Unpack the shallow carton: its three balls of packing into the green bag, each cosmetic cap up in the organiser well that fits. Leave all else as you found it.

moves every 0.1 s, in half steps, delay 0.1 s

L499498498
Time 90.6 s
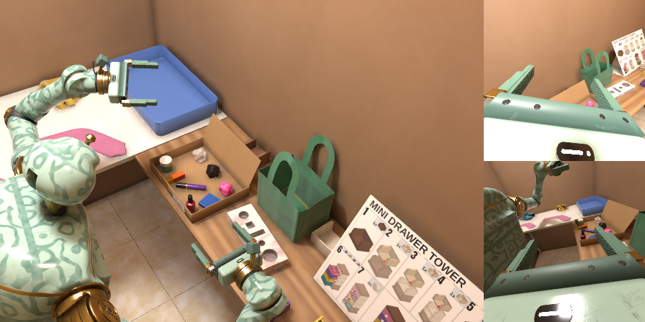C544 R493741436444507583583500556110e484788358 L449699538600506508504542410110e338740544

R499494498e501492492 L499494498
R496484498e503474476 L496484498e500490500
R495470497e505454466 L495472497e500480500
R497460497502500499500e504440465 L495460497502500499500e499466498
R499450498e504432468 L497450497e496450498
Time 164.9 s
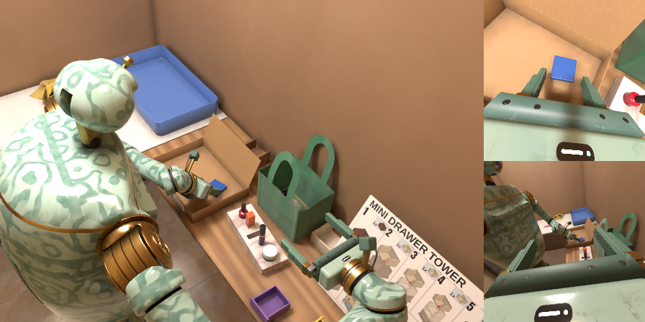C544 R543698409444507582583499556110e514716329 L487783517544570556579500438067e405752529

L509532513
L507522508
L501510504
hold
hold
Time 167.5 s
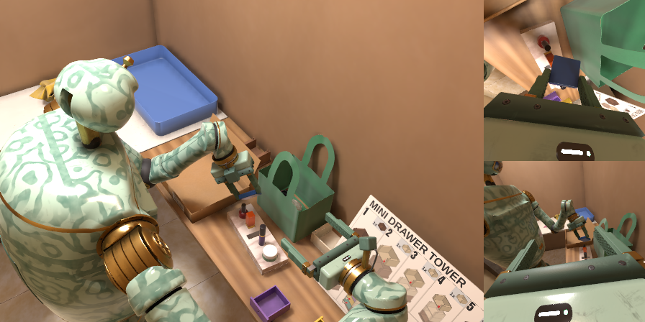C544 R543698409444507582583499556110e514716329 L518755482545588484589455505053e438756502

L526528456446480515500e502504466
L510546475448480519500e483512475
L500560487449482520500e476514481
L495562494453484522500e475514487
L495556497457484521500
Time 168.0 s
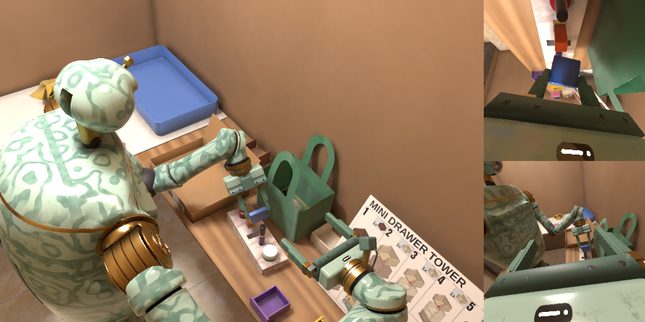C544 R543698409444507582583499556110e514716329 L523765473536579450591481536053e440756493

L496540495469488516500
L497524497482494510500
L499512498491498505500
hold
L498500501
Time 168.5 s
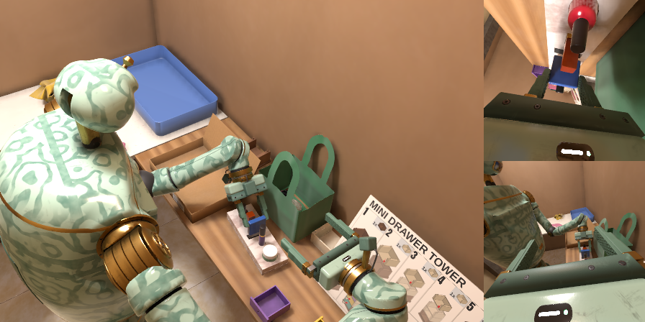C544 R543698409444507582583499556110e514716329 L522773472532570437589499545053e437758492

hold
hold
L499504498501500502500
L499508498
L500510500
L500510500
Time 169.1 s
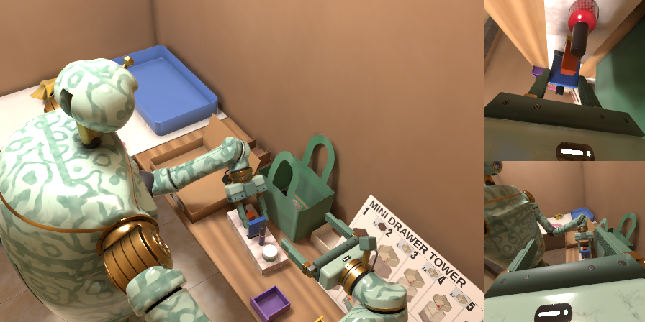C544 R543698409444507582583499556110e514716329 L522774472532571437589500545053e437758492

L500510500
L497510500
L497510500
L498510501500498500500
L500510500
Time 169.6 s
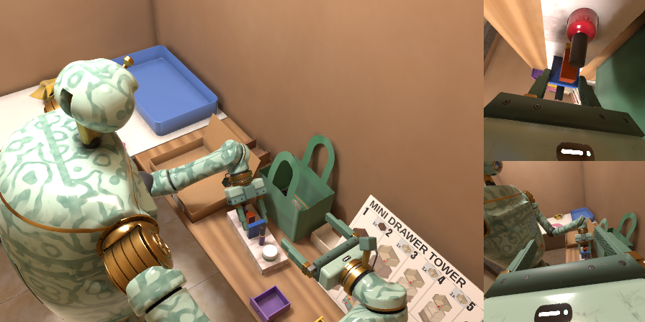C544 R543698409444507582583499556110e514716329 L522777472532571437589500545053e436758491

L500510500
L500510500
L500510500
L500510500
L498508501500500500510
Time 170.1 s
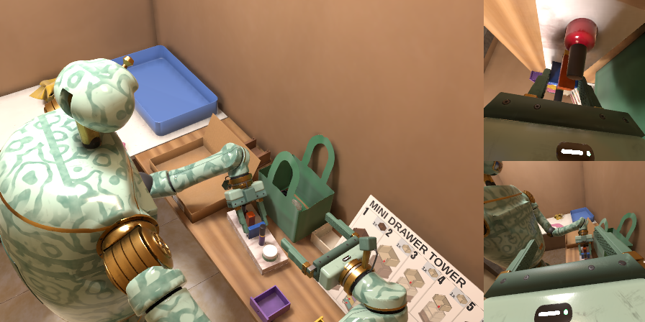C544 R543698409444507582583499556110e514716329 L522780472532571437589500545053e436758491

L497504500500500500507
hold
L500500500
L500500500
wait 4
L497486505e503498497
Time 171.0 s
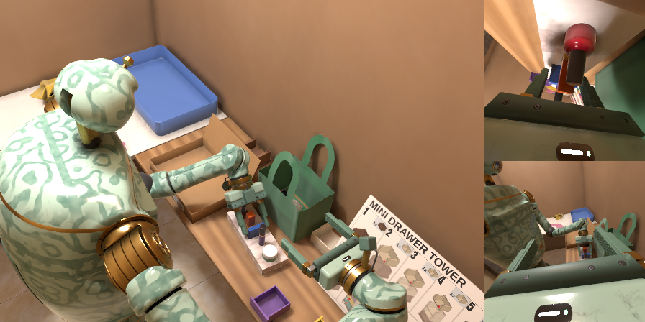C544 R543698409444507582583499556110e514716329 L522781472532571437589500545060e435759491

L492472512
L476450518
L456436522
L432430519
L413432512500502500520
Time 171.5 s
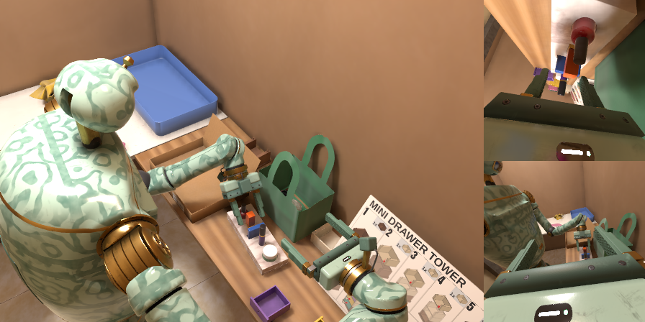C544 R543698409444507582583499556110e514716329 L517772476533571438589499546060e433759494

L406438505e441510554
L409446502498502501500e444504554
L432462501e457500545
L455476500e472496532
L477488498
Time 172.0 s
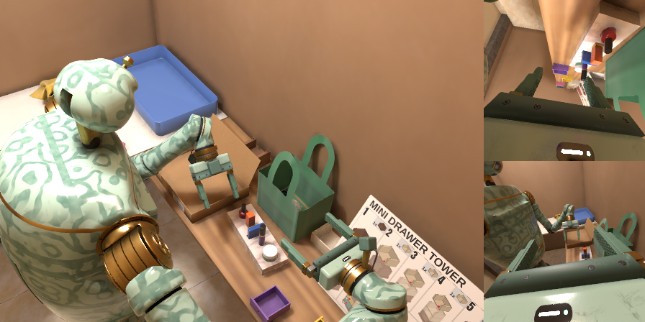C544 R543698409444507582583499556110e514716329 L496757477533571438589499546080e420761507

hold
hold
hold
hold
hold
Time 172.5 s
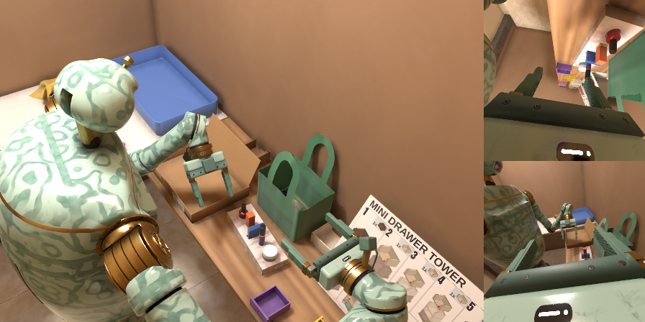C544 R543698409444507582583499556110e514716329 L493756477532571438589500545080e418761509

hold
hold
hold
hold
hold
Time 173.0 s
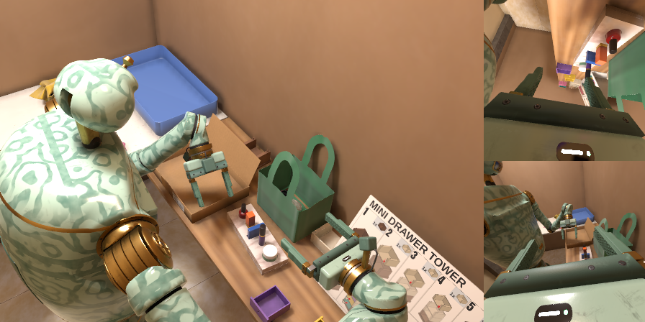C544 R543698409444507582583499556110e514716329 L493756477532571437589500545080e418761509

hold
hold
hold
hold
hold
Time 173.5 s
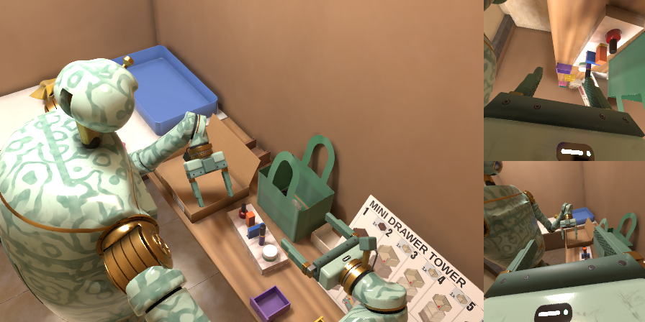C544 R543698409444507582583499556110e514716329 L493756477532571437589500545080e418761509

done
